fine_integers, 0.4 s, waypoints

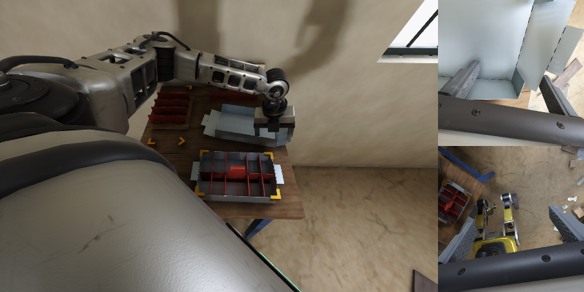R 336 -209 459, 0 0 -100, 0 -100 0, 110. L 487 149 26, 13 -21 -97, 49 -84 24, 91. Base. Head 42 54. Camera 92 49 466, 44 40 -81, 67 -74 0
33618,-20861,45878,-31393,8,-27,11000,48651,14935,2621,28065,7545,1039,9114,0,0,0,7384,9383

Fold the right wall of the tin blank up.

33799,-20775,45854,-31407,9,-2,11000,47829,16365,1957,25636,6904,1789,7575,-8,2,3,7377,9375
